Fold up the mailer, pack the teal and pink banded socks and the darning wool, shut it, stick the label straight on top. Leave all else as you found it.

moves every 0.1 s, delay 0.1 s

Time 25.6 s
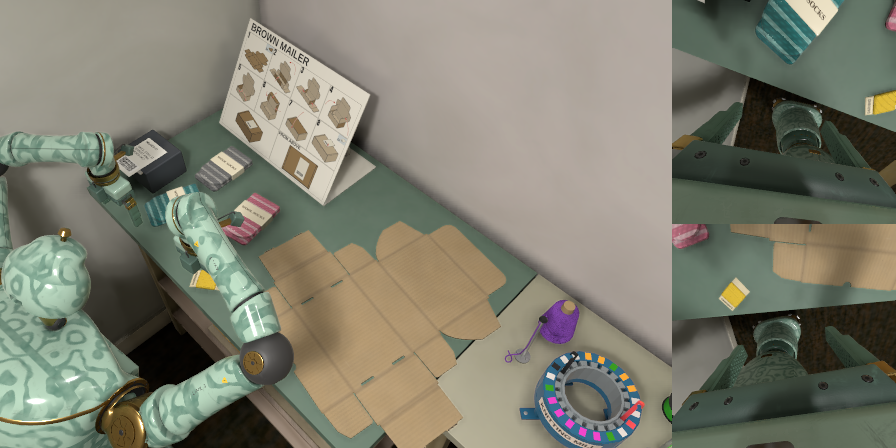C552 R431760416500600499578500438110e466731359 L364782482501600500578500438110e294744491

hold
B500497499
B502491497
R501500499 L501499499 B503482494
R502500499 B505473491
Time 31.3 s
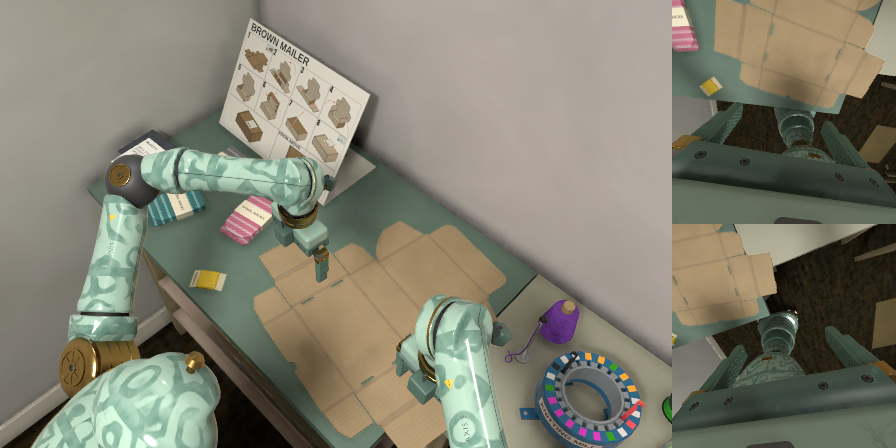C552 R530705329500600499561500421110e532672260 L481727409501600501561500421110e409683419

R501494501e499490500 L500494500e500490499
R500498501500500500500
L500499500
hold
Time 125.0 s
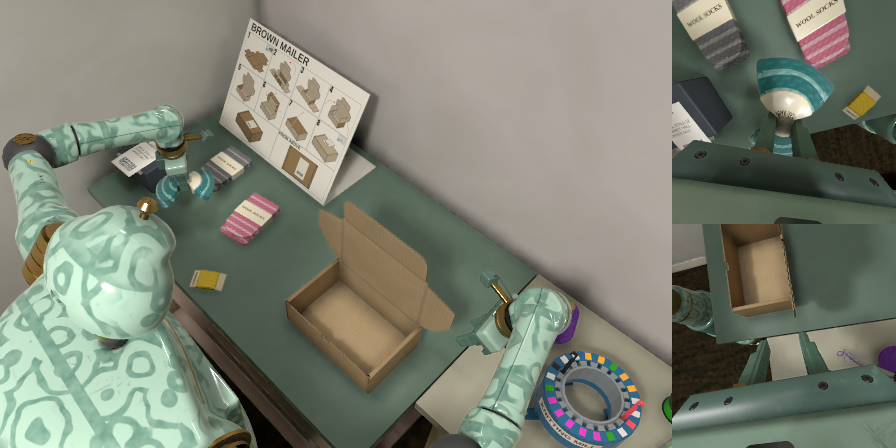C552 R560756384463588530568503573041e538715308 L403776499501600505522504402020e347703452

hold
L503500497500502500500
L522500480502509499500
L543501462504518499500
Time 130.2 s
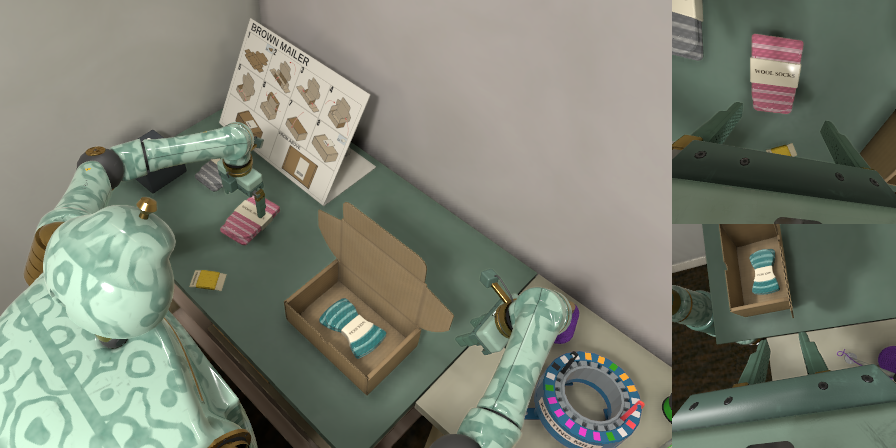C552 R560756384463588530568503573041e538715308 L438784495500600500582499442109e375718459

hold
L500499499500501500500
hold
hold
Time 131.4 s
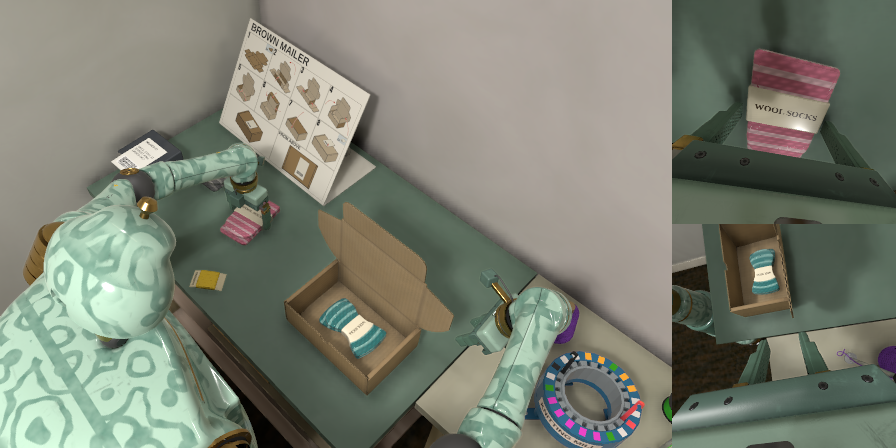C552 R560756384463588530568503573041e538715308 L440812500500600499581500441109e391732454

L500502500501500500460
L500501500500500500460
L499500500500500500490
L500500499500500500490
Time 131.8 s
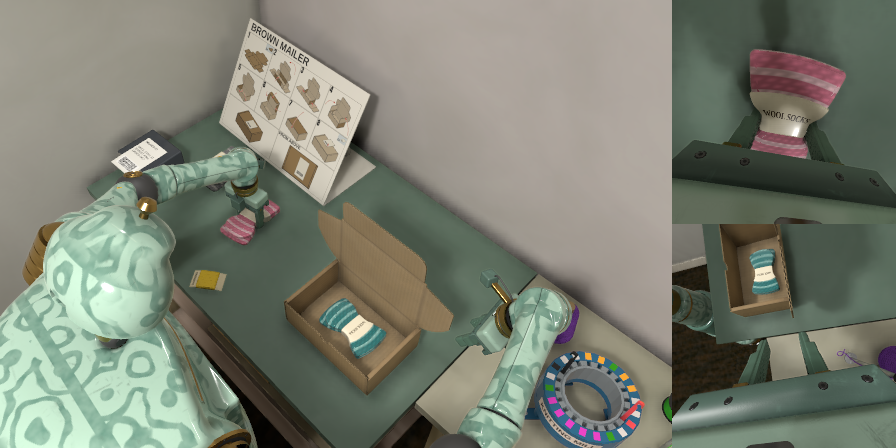C552 R560756384463588530568503573041e538715308 L440813500500600500581500441060e391732454

L500501500500500500490
L500500500500500500490
L500500499500500500490
L500500500500500500490
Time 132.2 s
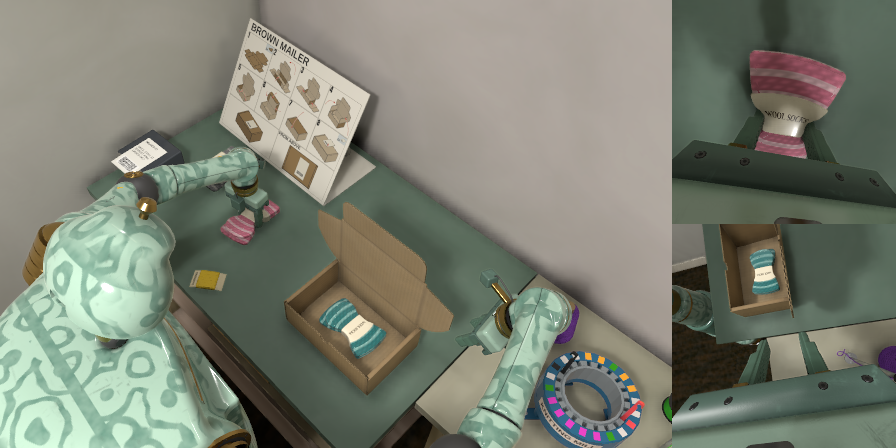C552 R560756384463588530568503573041e538715308 L440813500500600500581500441042e391732454

L500500500500500500490
L500500500500500500490
L500500499500500499490
hold
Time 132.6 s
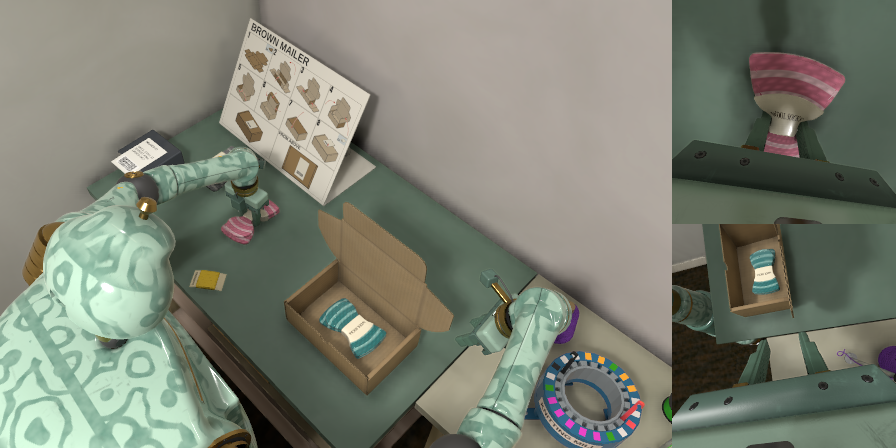C552 R560756384463588530568503573041e538715308 L440813500500600500581500441028e391732454

L500500500500500500500
L500500500500500500490
L500497499500500500490
L500492499500500500490
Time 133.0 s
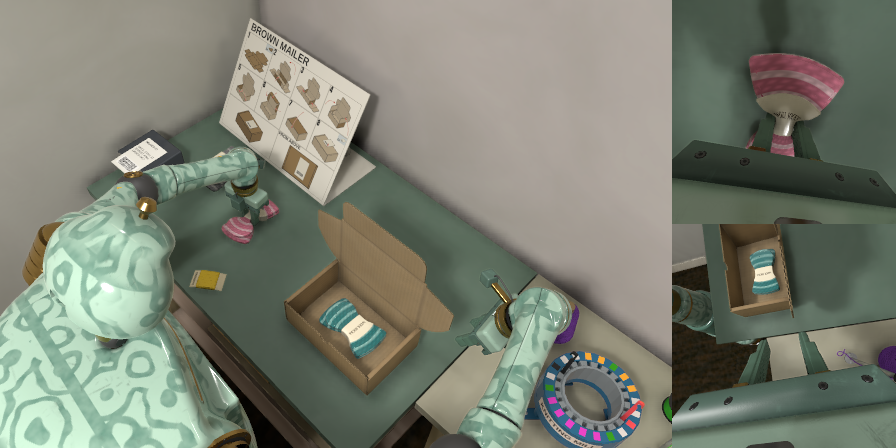C552 R560756384463588530568503573041e538715308 L441813500500600500580500441024e391732454

L499481500500500500490
L499468500500500500490
L500455500500500500490
L500448499500500500490
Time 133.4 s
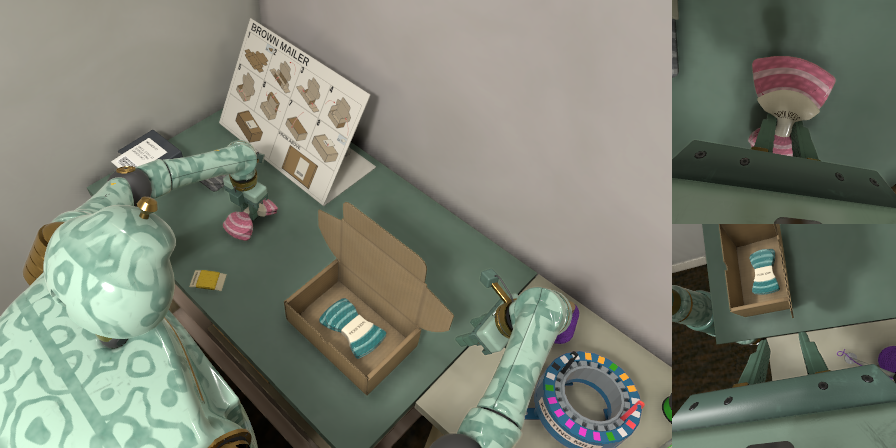C552 R560756384463588530568503573041e538715308 L440803500500600500580500441020e385727456

L502450495500502500490
L506457489500505500490
L511472479502515501500
L515486471503526501500
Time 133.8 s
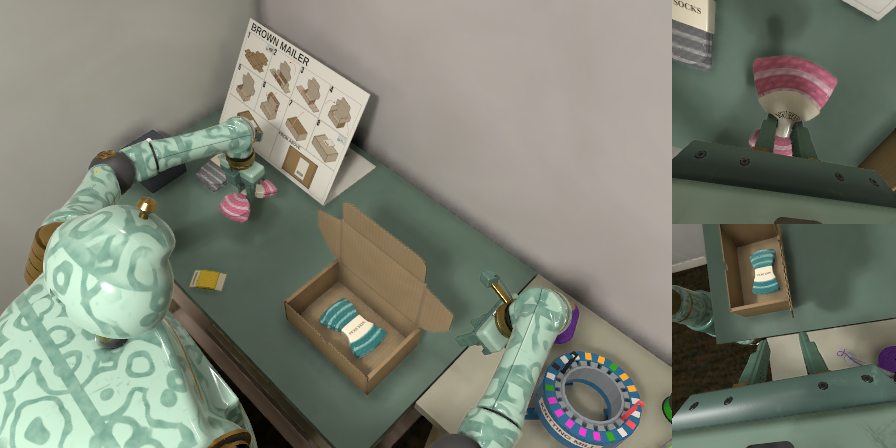C552 R560756384463588530568503573041e538715308 L442783497500600502576501436020e379720459

L518494465504530501500
L518498465504529500500
L511500477502518500500
L504500492
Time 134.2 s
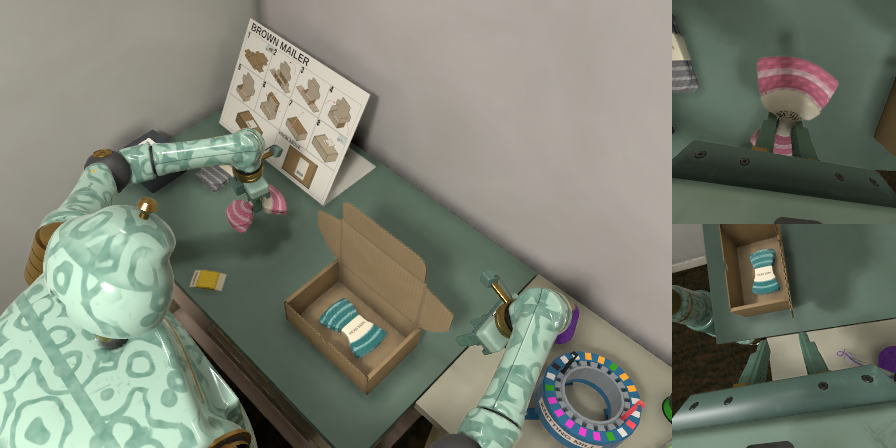C552 R560756384463588530568503573041e538715308 L449781482501600508543507410020e379721458

hold
hold
hold
hold
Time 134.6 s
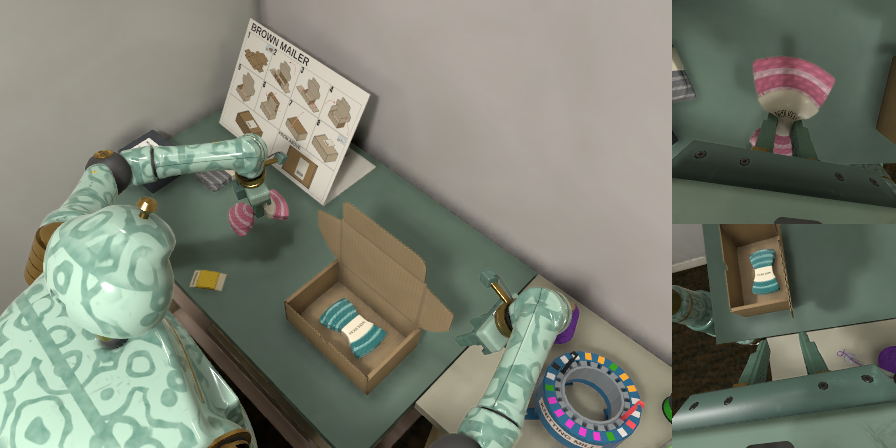C552 R560756384463588530568503573041e538715308 L450781481501600508542506409020e379721458

hold
hold
hold
hold
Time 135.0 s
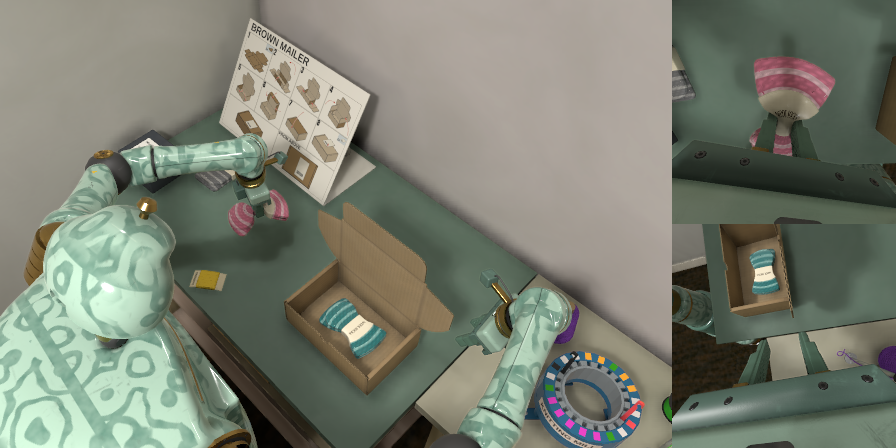C552 R560756384463588530568503573041e538715308 L450781481501600508542506409020e379721458

hold
hold
L509498481502515500500
L520497462505530500500
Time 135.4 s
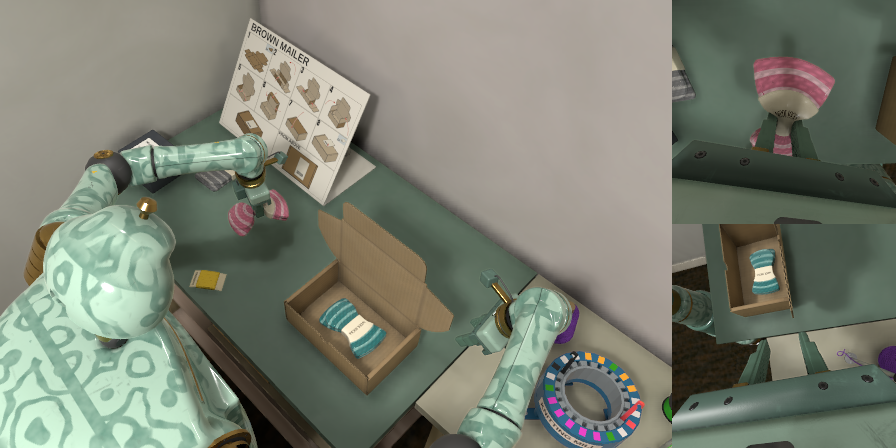C552 R560756384463588530568503573041e538715308 L450781481502600508539507408020e379721458

L524497454506535501500
L524496454505535501500
L523497455505535501500
L524497456504535500500
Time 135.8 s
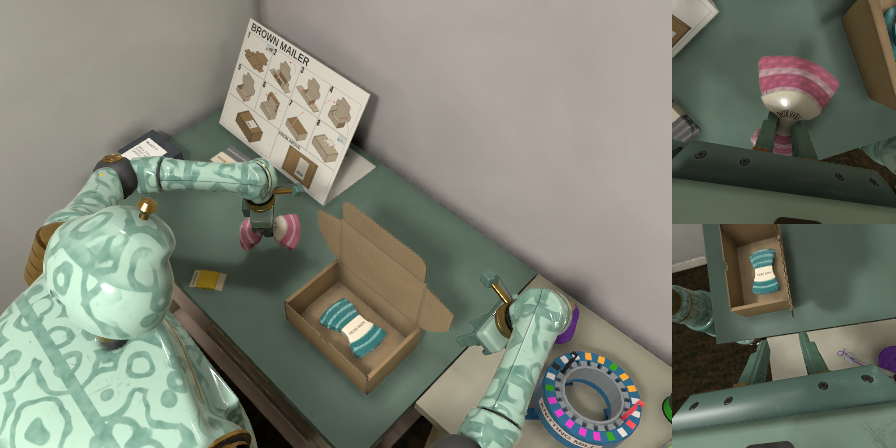C552 R560756383463588530568503573041e538715308 L460779460507599515487516402020e385725457

L524497456504535500500
L526497456505533500500
L530498457505528500500
L535498458505521499500
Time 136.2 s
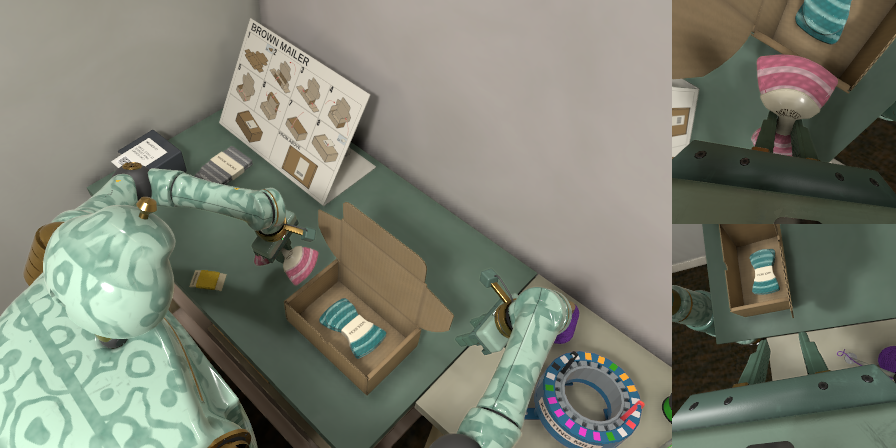C552 R560756384463588530568503573041e538715308 L471778441515597517441523423020e396729454

L542500460504512498500
L548501462503504497500
L550501462503500496500
L549503465503499496500
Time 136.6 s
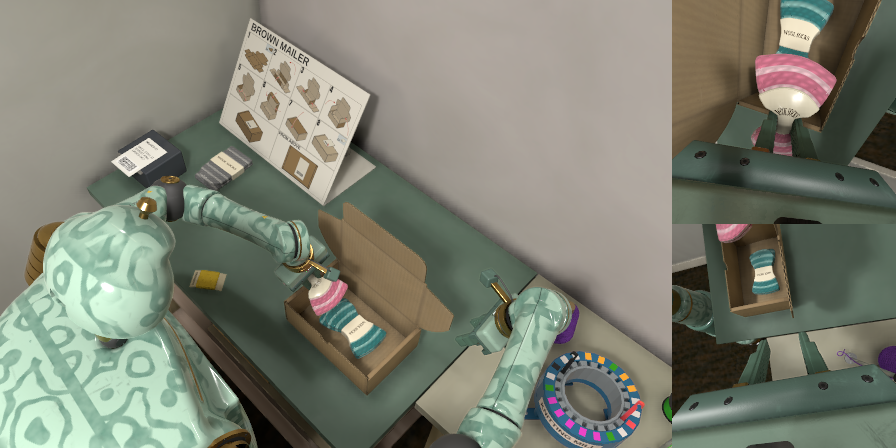C552 R560756384463588530568503573041e538715308 L490779423520596520430529434020e418733445

L540514476
L528528487498500500500
L517541498495500503500
L509548506494499505500
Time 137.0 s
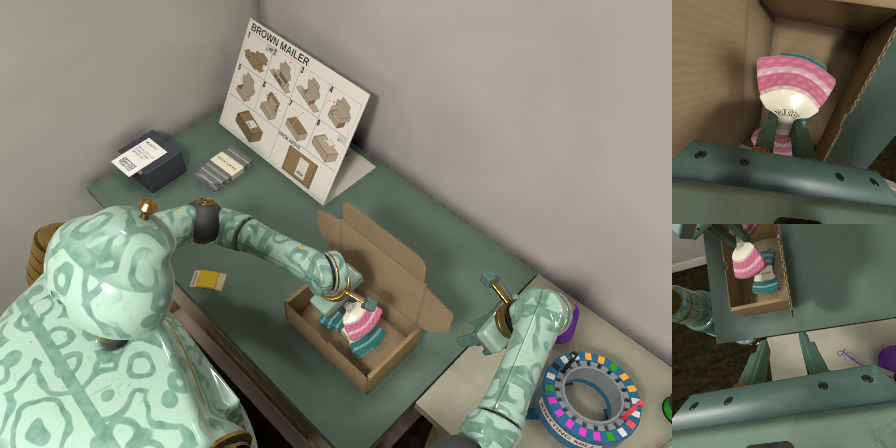C552 R560756383463588530568503573041e538715308 L506787413521596520430529434020e430737434

L504544506494499505500
L501534504494500505528
L500518503
L499504502499499500540
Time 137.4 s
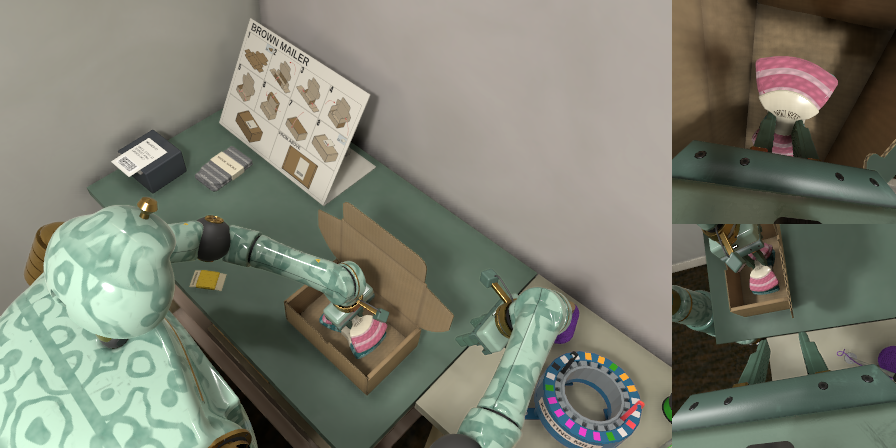C552 R560756384463588530568503573041e538715308 L508804415512598512428517432048e432740428

L499497500500499500540
L499491500501500499515
L498470499504500496500
L494451498507500493500
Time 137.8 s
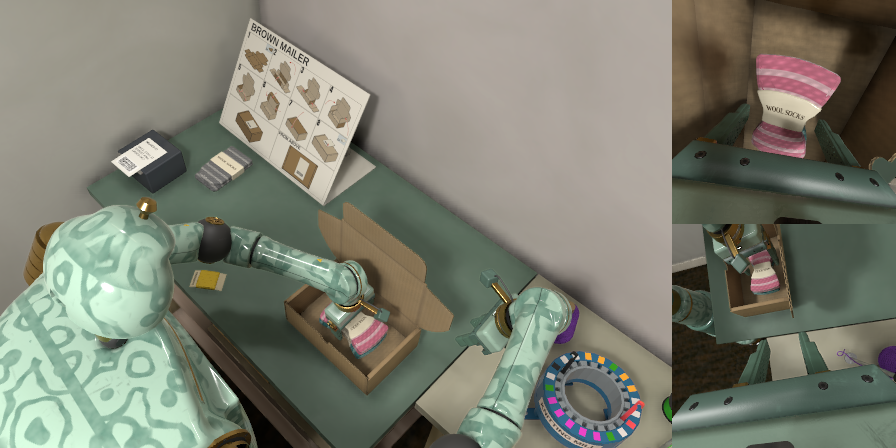C552 R560756384463588530568503573041e538715308 L508798415515598515429521433091e431739431

L480453502506500494500
L465465508
L452477514499499502500
L443486518496498504497
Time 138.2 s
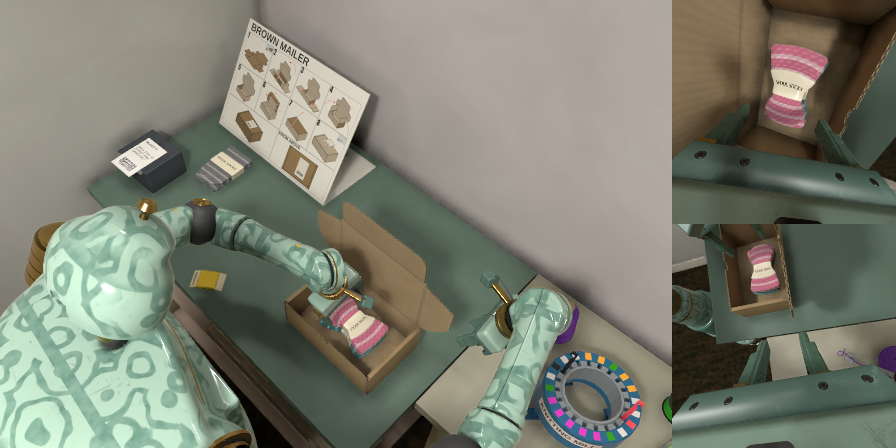C552 R560756383463588530568503573041e538715308 L498783417521596519431529434091e420735443

L437494521495493504500
L434498524494487504496
L432501525494484504500
L432503526494484505500
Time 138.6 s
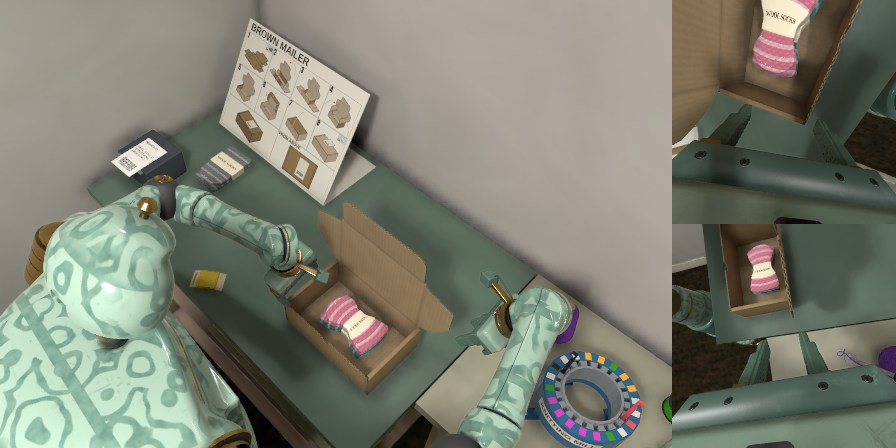C552 R560756384463588530568503573041e538715308 L467781429513598514441519421086e395730454

L432503526494483505500
L432504526494483504495
L431504526494483504500
L431503526494483504497
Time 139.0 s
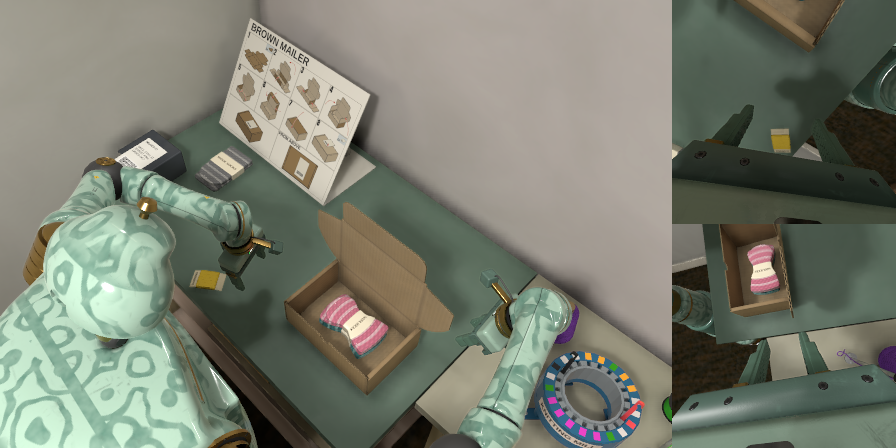C552 R560756384463588530568503573041e538715308 L442782439506599508459510409081e365720456

L433502525494483503500
L438502523494484503500
L462501515496491502500
L488500505499497501500
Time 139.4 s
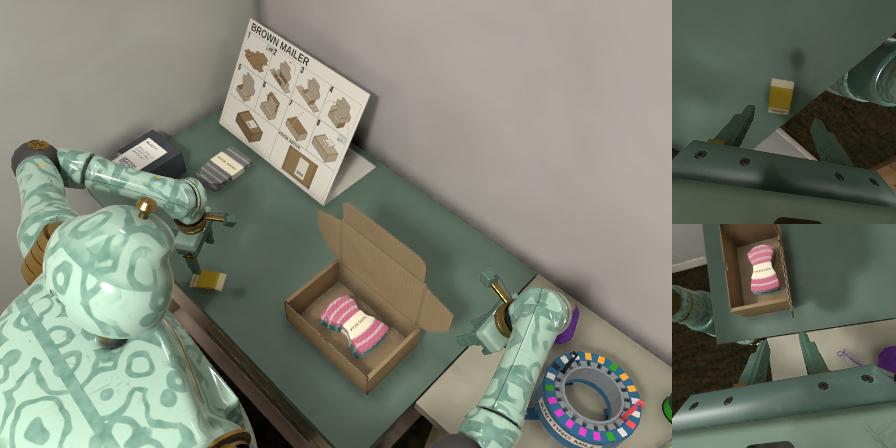C552 R560756384463588530568503573041e538715308 L414783451501600500482500402078e345704451

hold
L501500500
L500503500
L501523500500499500500
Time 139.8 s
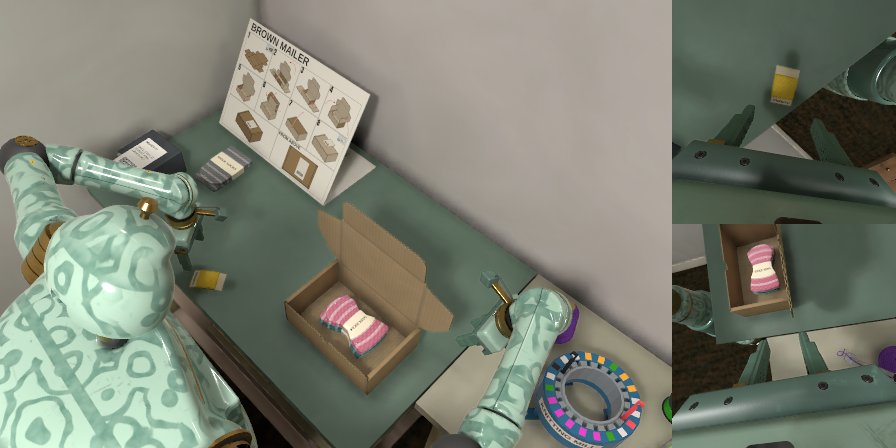C552 R560756384463588530568503573041e538715308 L414784451500600500482500402078e345704451

L502544501500498500500
L503552501500497500500
L503550501
L502539500501499500500
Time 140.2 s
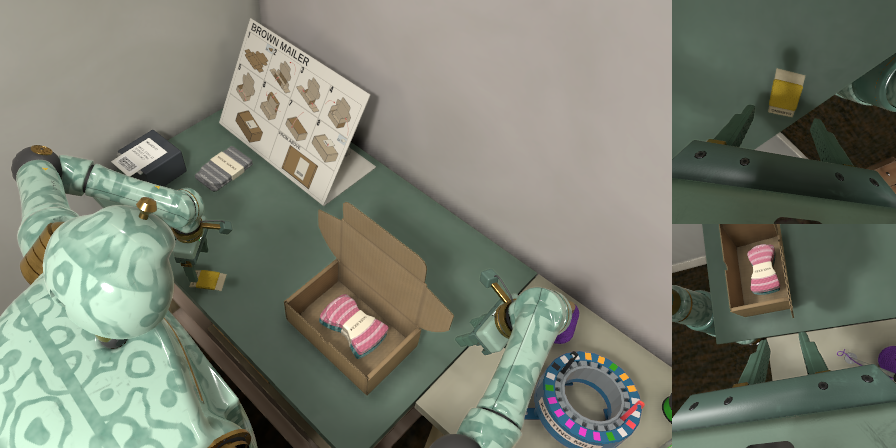C552 R560756384463588530568503573041e538715308 L415805452500600499486499401078e351716452

L500528499
L500516500
L500507500
hold
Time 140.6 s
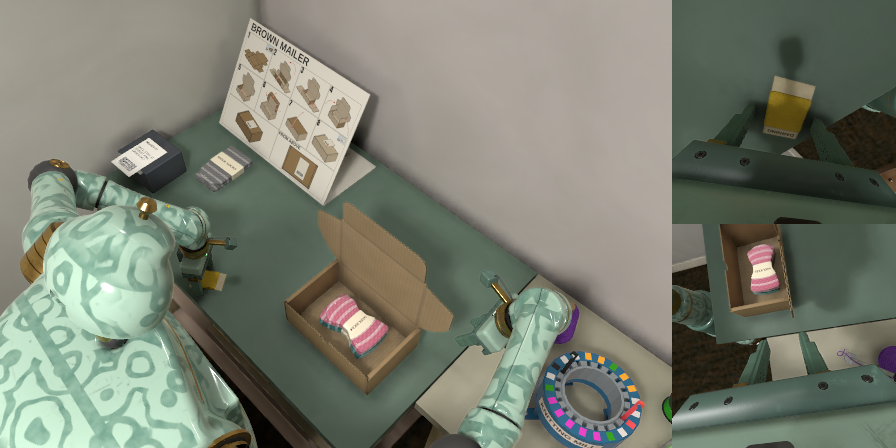C552 R560756384463588530568503573041e538715308 L415813452500600500486500401078e353721451

L500500500
L500500500500500500460
L500500500500500500460
L500500500500500500460
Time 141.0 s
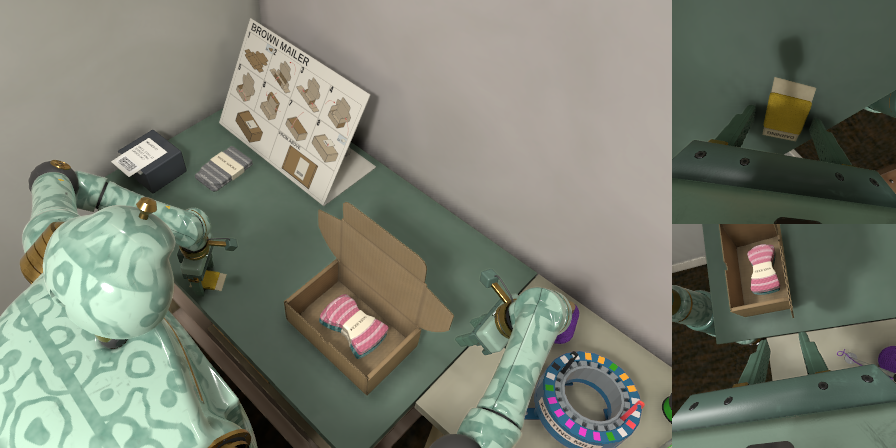C552 R560756384463588530568503573041e538715308 L415813452500600500486500401047e353721451

L499500499500500500490
L499500499500500500490
L500500500500500500490
L500500500500500500490
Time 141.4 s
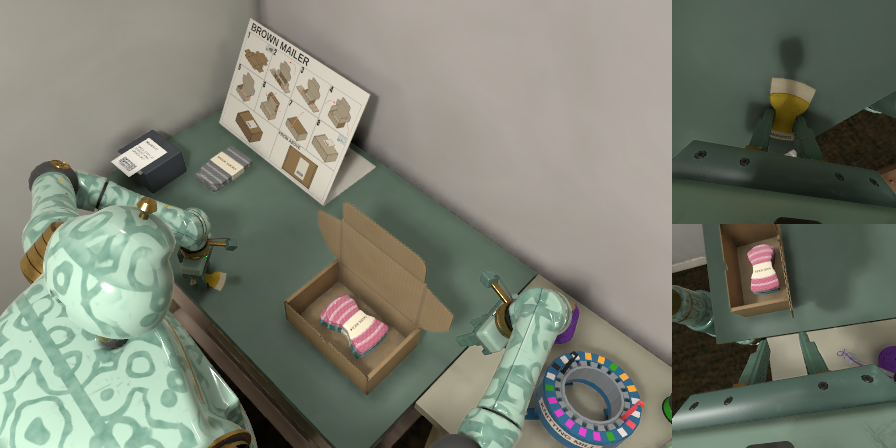C552 R560756384463588530568503573041e538715308 L415813452500600500486500401014e353721451

hold
L500498501500500500491
L500495500500500500491
L500488500500500500491
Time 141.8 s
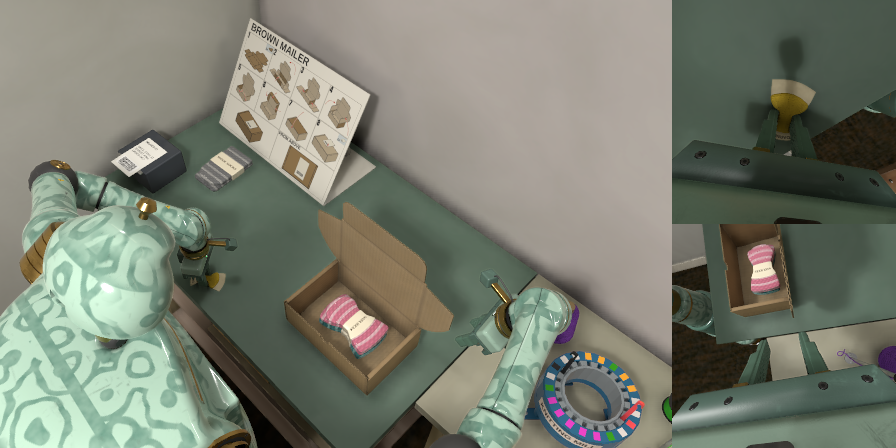C552 R560756384463588530568503573041e538715308 L415813452500600500486500401012e353720451

L500477500500500500494
L500466499
L500457499
L502453499
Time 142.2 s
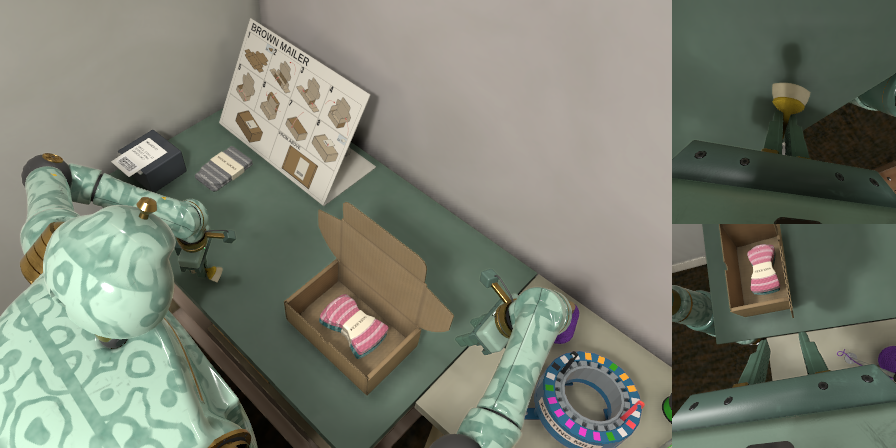C552 R560756384463588530568503573041e538715308 L415798452500600500486500401006e349712452

L504453499
L513462497500503499500
L526475493502509499500
L539487490504514498500
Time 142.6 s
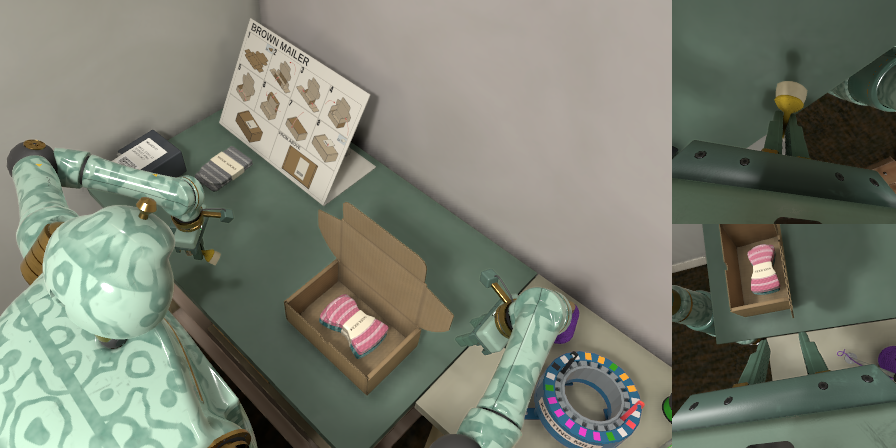C552 R560756383463588530568503573041e538715308 L419783451501600501482501402006e350709453

L547495488506516497500
L538498490505512498500
L518499495502506499500
hold
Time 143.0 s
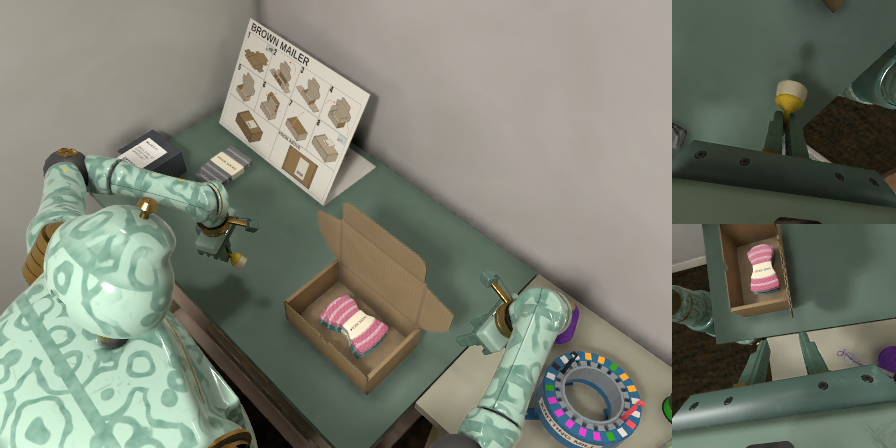C552 R560756384463588530568503573041e538715308 L436781446504600507464508407006e362718456

hold
hold
hold
L529500492503509498500
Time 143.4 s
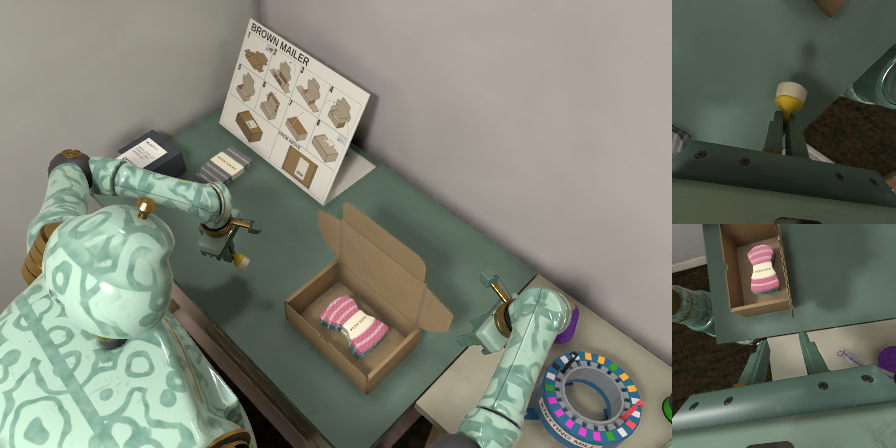C552 R560756384463588530568503573041e538715308 L436781446505600507463509407006e362718456

L558499484507519497500
L570498481508523496500
L570498480508523496500
L565499477507518495500
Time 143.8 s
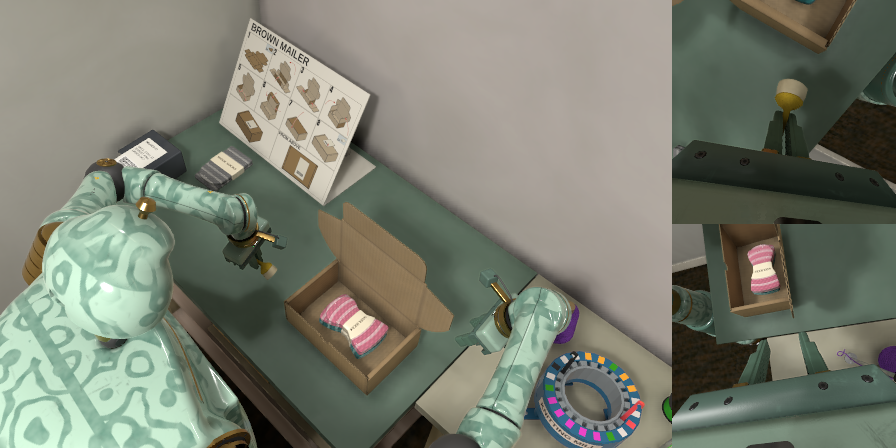C552 R560756384463588530568503573041e538715308 L460780439512598514440518422006e388729455

L560499474506512495500
L556500471506506495500
L553502469505502495500
L547508472503500496500
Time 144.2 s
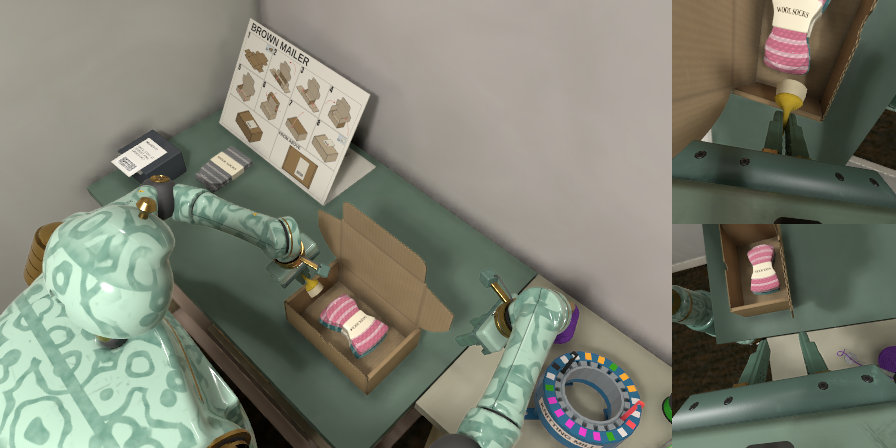C552 R560756384463588530568503573041e538715308 L486781427520596520431529434006e412734447

L539515478
L525529489497500502500
L513541498494500505500
L505540502493500506500
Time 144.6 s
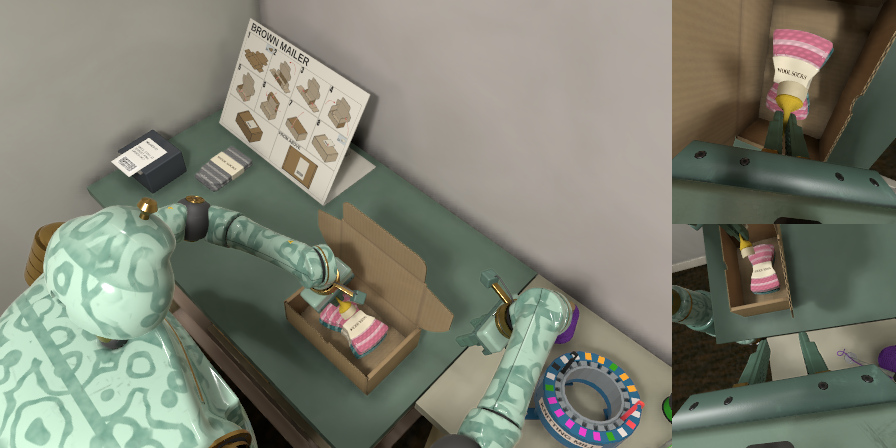C552 R560756383463588530568503573041e538715308 L501793419518597518430525433006e424739437

L501531502494500505528
L500517502496499503500
L499504501499500501540
L499496500500500500530
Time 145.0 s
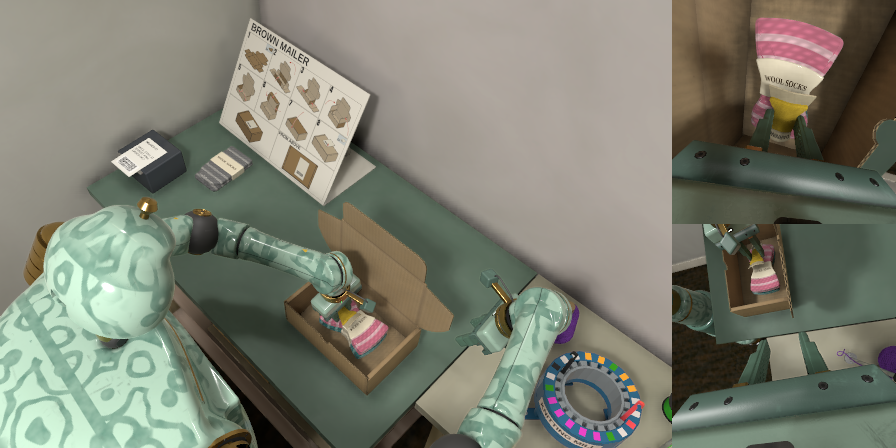C552 R560756384463588530568503573041e538715308 L501801420512599512429517432054e425741435

R499500502 L499491500501500499500
R499505512501500498500 L497472499505500495500
R498509521502500497500 L492455499508500492500
R498507516 L477459505505500494500
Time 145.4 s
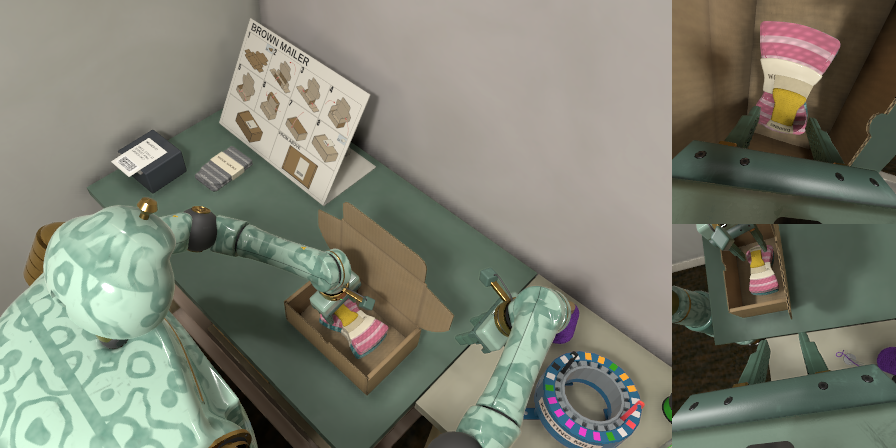C552 R560758387465588531568502573041e537716313 L500793419517597517430524433064e423738439

L462471513501500499500
R499499500 L456479521497500502500
L458483528493500502492
L468483534486501499500
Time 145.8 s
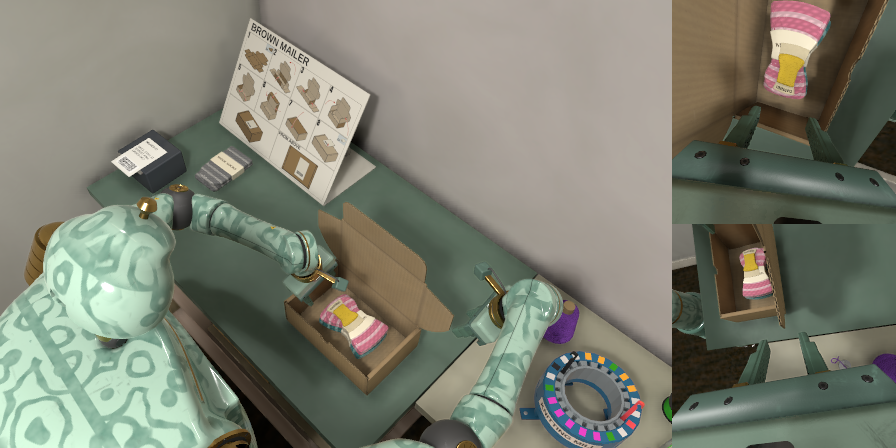C552 R560759390466588531568500573041e537716314 L483779428520597515430524433056e406732451

L478481540481501495492
L485479545478502492500
L489477547478502491493e467491507
L492477546478502491500
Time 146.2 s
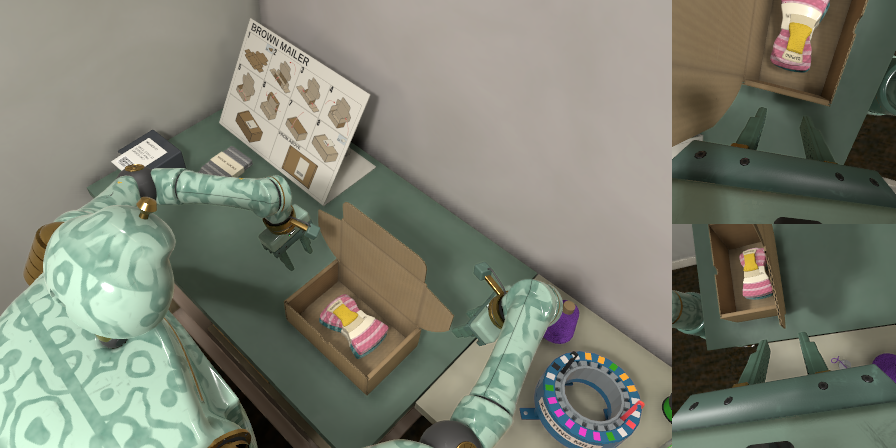C552 R560759390466588531568500573041e537716314 L476771445528595488430511430041e388727456

L496478545479502492500
L510484545487501494500
L522492541494500497500
L518496524
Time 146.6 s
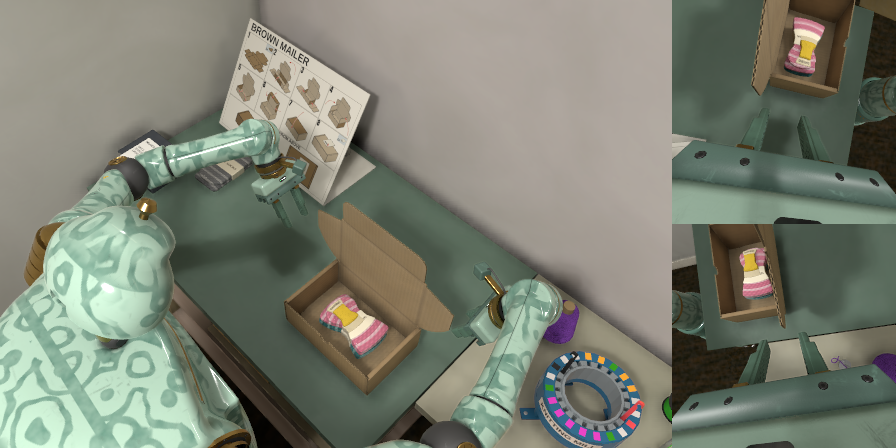C552 R560759390466589531568500573041e537716313 L478764465536586464429500430041e394724457

L507499507
R499499499501500500500
hold
hold
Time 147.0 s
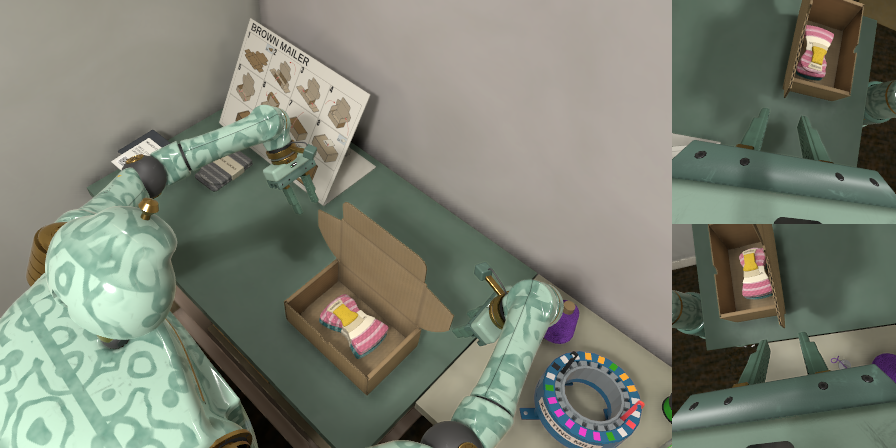C552 R560759390466588532568500573041e537717313 L481763470536586463429500430041e397723457

hold
hold
R492504506499501500497 L508504491500500500497
R486508512499503501495 L517509484499500501495
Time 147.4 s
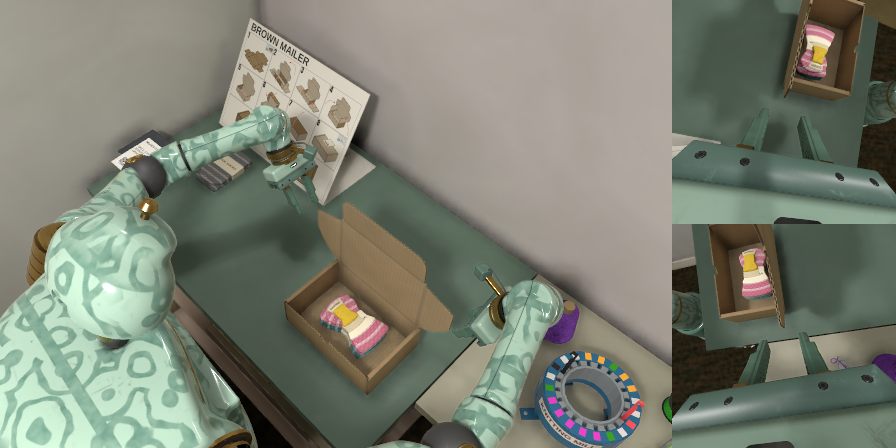C552 R560759390466588532568500573039e537717314 L482763469536586464429500429041e398724457

R484510514499504501500 L521511481
R486509512500503500464 L520510483
R491505507 L511506489500499500500
R496501502
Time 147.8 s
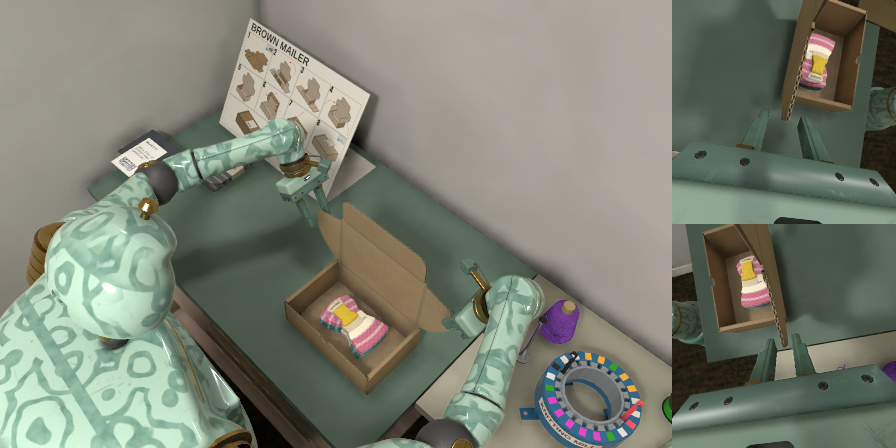C552 R554763396466588533571501570003e535720315 L490768461535586462429498430040e404726455

L499499499500500500464
hold
R500500500
R499500499500502500500 L499500499500498500500
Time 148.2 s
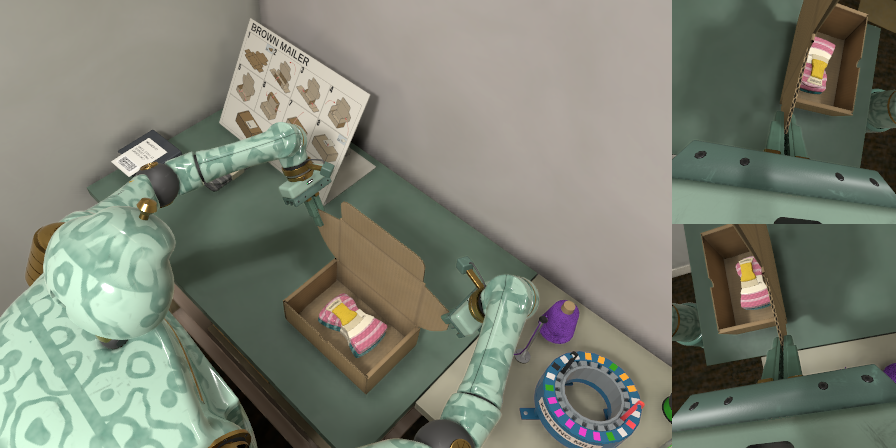C552 R553763396467588533571501570002e535720315 L490768461535586463429498429003e403726455

R494500495501514499500 L495500494501487499500
R489500491502526498500 L491501488502475499500
R485501489502530498500 L489501483502470498500
R484501491503531499500 L490502481502470498500
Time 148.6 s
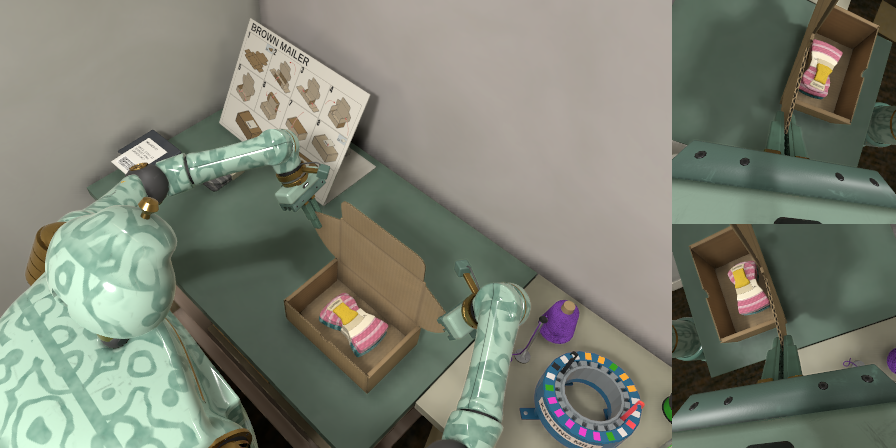C552 R550763394478588541587498549003e537724301 L488768458545586475450501414003e390729456

R484501493503531499500 L493502482501470498500
R483501495503531499500e497507480 L495503482501470498500
R483501497503531500500e496508489 L497503482501470498500e494511493
R483501499503531500500 L499503482501470498500
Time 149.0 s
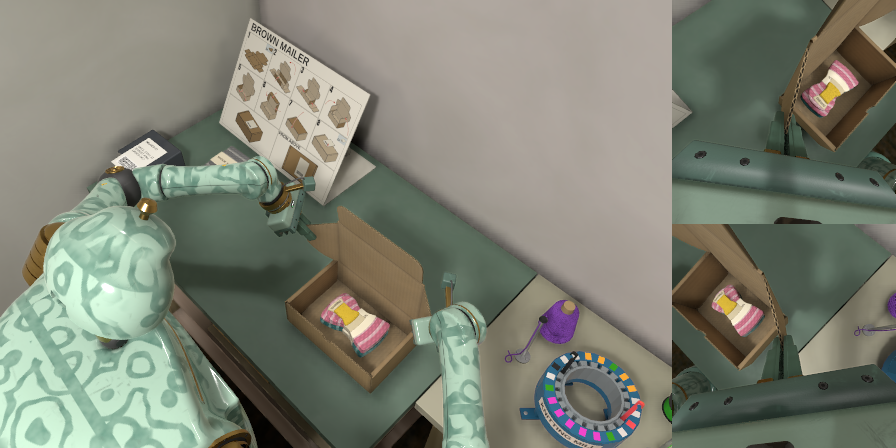C552 R541764391505586551600495497003e536727291 L485768449556583504500504400003e382731454

R484501501504530500500 L501504482500470497500
R485501502504530500500 L503504483500471497500
R485501504504531500500 L505504483500471497500
R485501505504531500500 L506503484500470497500
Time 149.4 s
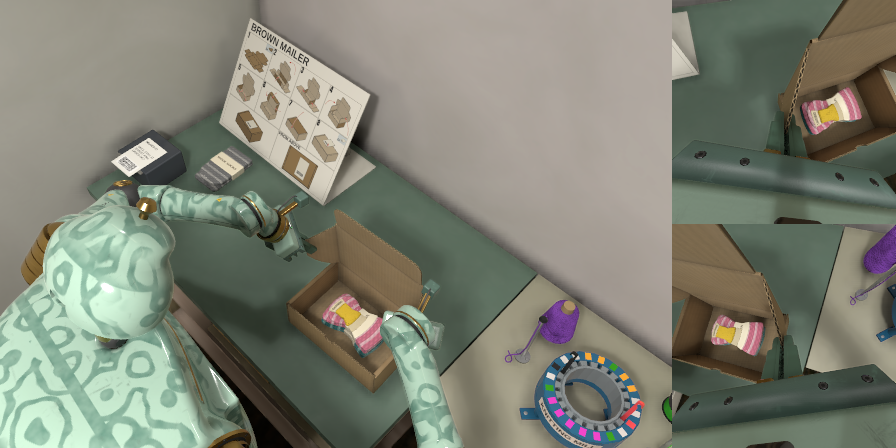C552 R535765391526583549591497458003e533731296 L485769442554580526539503408003e389740449

R486501507504531501500 L508503486500470496500
R488502507505529500500 L508504487501472495500
R488507500509519495500 L502509489505482492500
R488512491512508490500 L494514490510493489500
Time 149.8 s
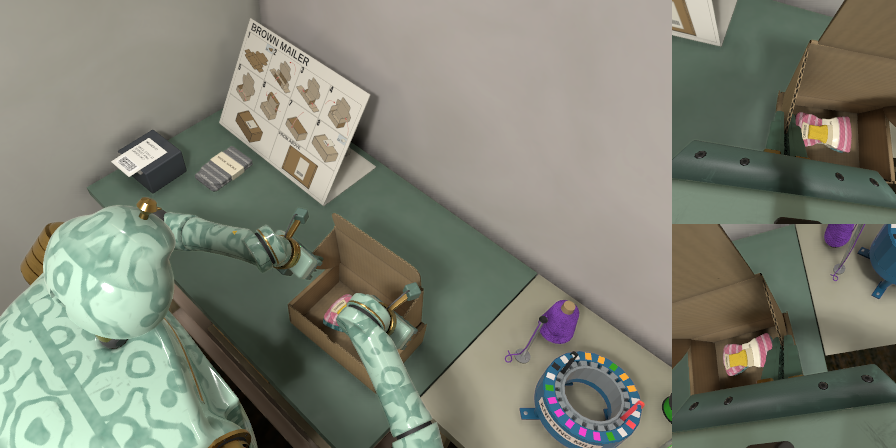C552 R528767394548578541563502423003e528738305 L488771435546574549575498434003e400750438

R488515487512502487500 L489518491513498488500
R489516487512500486500 L488519493513500488500
R492517488511498487500 L490519496513502490500
R495515490508497488500 L492518497511503492500e486500501
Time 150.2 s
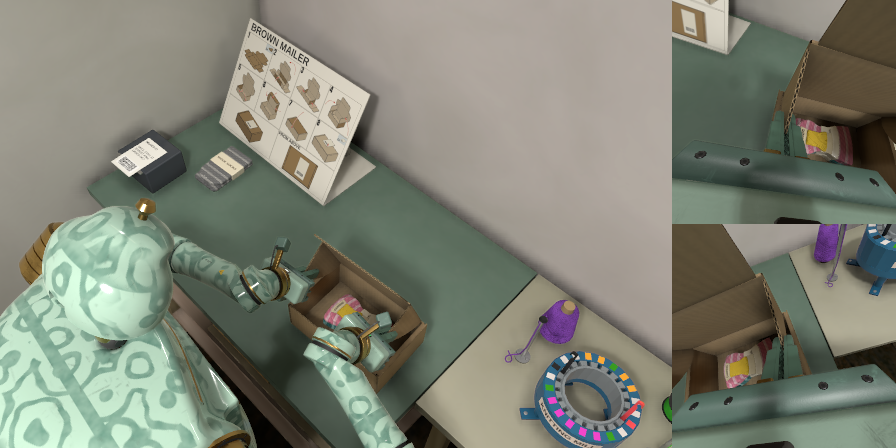C552 R524772390560559553564504423003e524745295 L485777432558554560574496433003e390753437

R497509494504498493500 L494512499506501496500e493500501
hold
R501501500499501500500 L498504501499499502500
hold
